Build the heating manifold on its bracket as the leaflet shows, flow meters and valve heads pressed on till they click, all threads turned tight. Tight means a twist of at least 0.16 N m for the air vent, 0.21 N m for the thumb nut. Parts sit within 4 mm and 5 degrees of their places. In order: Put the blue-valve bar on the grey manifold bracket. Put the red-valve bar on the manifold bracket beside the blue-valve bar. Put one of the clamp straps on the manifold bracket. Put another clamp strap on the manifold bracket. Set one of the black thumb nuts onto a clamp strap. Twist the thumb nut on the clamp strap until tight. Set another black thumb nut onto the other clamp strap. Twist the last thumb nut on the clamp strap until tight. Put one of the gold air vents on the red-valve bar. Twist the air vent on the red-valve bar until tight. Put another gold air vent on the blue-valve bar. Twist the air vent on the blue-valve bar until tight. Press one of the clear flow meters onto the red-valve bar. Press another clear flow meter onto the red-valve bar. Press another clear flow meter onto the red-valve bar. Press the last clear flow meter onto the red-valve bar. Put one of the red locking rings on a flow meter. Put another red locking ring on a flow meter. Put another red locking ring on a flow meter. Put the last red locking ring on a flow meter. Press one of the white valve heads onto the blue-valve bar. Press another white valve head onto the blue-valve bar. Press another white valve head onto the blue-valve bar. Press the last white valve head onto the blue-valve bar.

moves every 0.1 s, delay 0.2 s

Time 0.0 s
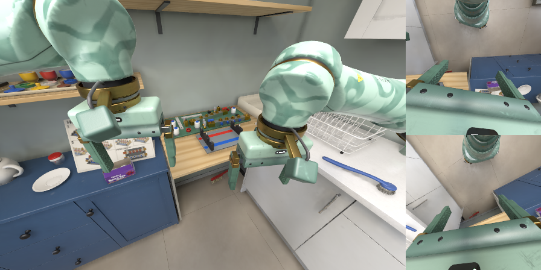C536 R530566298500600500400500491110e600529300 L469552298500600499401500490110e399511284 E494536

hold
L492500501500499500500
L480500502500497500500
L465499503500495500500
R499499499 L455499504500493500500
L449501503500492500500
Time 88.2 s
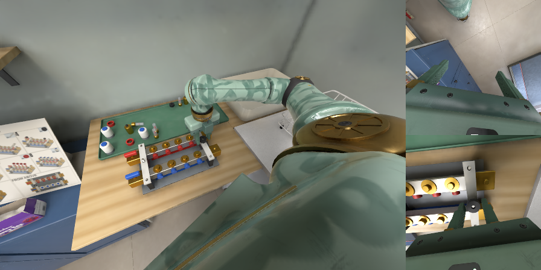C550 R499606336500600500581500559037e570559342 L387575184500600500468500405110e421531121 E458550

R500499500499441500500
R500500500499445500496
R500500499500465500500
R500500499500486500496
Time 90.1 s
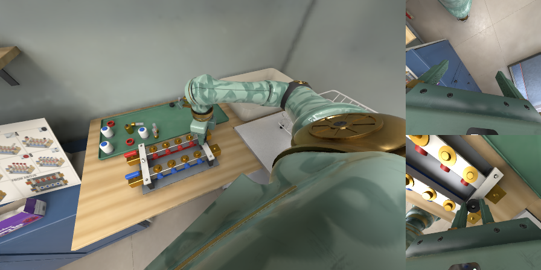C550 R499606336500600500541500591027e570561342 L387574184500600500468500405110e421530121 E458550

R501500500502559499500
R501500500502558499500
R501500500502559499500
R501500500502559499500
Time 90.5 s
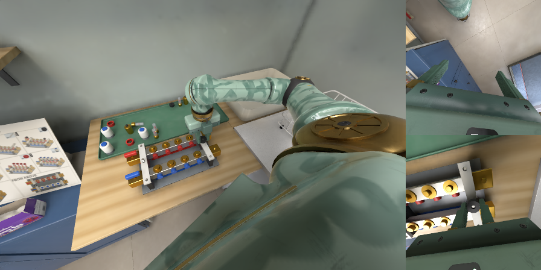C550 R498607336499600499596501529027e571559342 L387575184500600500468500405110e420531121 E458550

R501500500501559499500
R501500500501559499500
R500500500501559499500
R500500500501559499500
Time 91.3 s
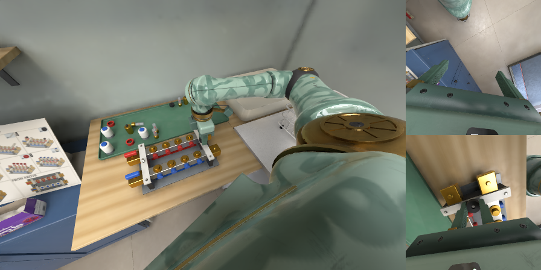C550 R498607336499600500517500401027e571553344 L387575184500600500468500405110e420531121 E458550

R501500500502559499500
R501500500502558499500
R501500500502558499500
R501500500502560499500
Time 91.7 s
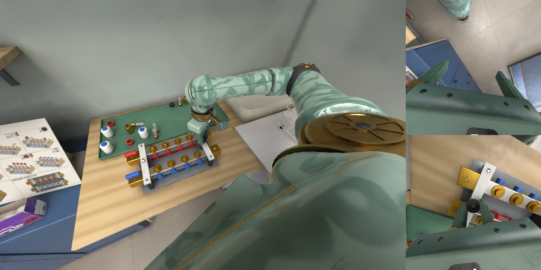C550 R499607335500600499436499423027e571550344 L387575184500600500468500405110e421531121 E458550

R501500500502560499500
R501500500502555499510
R501500500502533499500
R501499500501507499500
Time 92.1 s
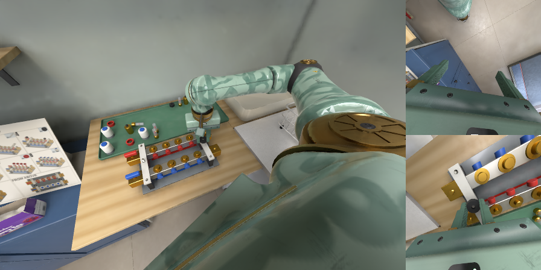C550 R498607335499600499400499497027e571548345 L387575184500600500468500405110e421531121 E458550

R500499500500477500500
R500499500499455500500
R500500500499444500500
R500500500499442500500
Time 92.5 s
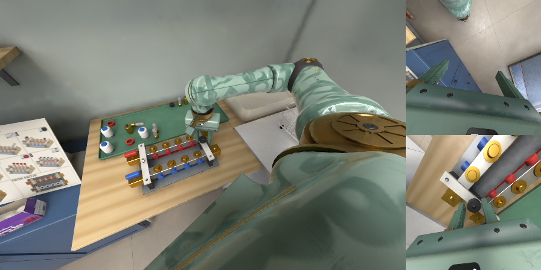C550 R499607336500600500401500513037e571548345 L387575184500600500468500405110e421531121 E458550

R500500500499441500500
R500500500499441500500
R500500500499441500500
R500500500499441500500
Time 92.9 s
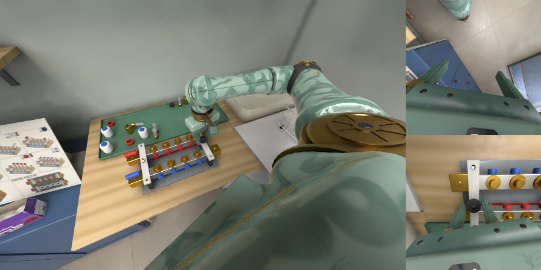C550 R499607336500600500423500436037e571550345 L387575184500600500468500405110e421531121 E458550

R500500500499442500500
R500499500499441500500e500510498
R500499500499442500500
R500500499499442500500
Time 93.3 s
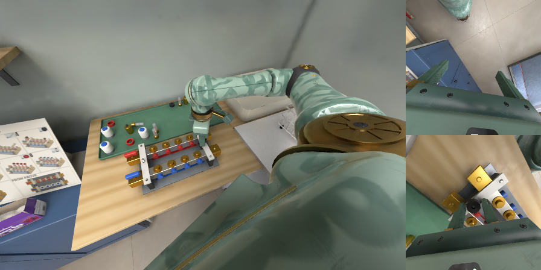C550 R499607336500600500497500400037e571552344 L387575184500600500468500405110e421531121 E458550

R500500500499442500500
R500500500499441500500
R500500500499442500500
R500500500499442500500
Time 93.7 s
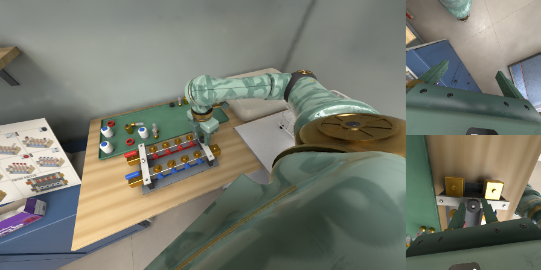C550 R499607336500600500572500431037e571555343 L387575184500600500468500405110e421531121 E458550

R500500500499441500500
R500499500499442501500
R500499499499441501500
R500500500499442500500
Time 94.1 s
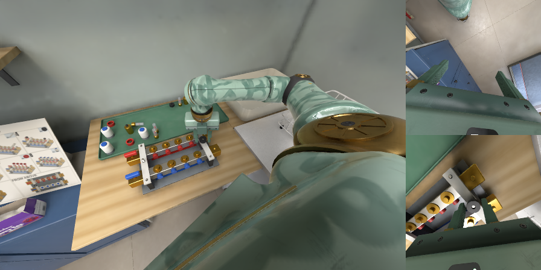C550 R499607336500600500600500508037e570558343 L387575184500600500468500405110e421531121 E458550

R500500500499442500500
R500500500499441500500
R500499500499441500500
R501500500499442500500e499512496
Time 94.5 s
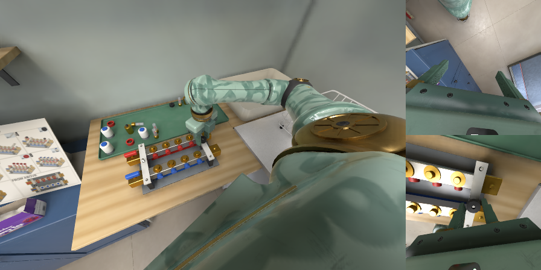C550 R498607336500600500561500579037e570561342 L387575184500600500468500405110e421531121 E458550

R500500500499442500500
R500500499499445500496
R500499500499465500500
R500500500500486500496
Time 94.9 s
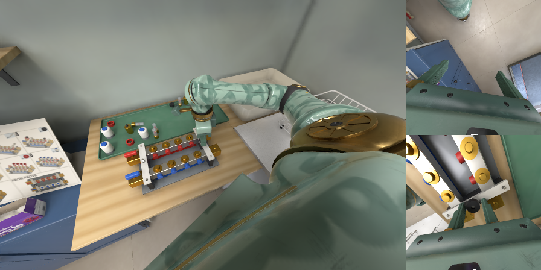C550 R499607336500600500481500598037e570565341 L387575184500600500468500405110e421531121 E458550

hold
R500500500500500500496
hold
R500500500500500500496
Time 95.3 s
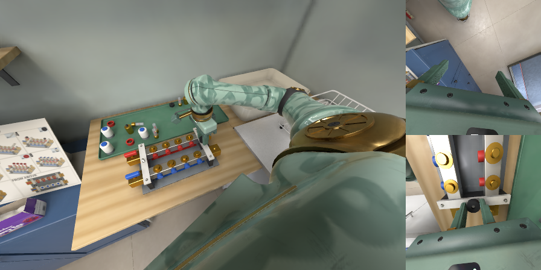C550 R499607336500600500451500587029e569566340 L387575184500600500468500405110e420531121 E458550

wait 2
R500500500500524500492
R500500500501548500500
R500500500501558500500
R501500500502558500500
R501500500502558500500e502494502
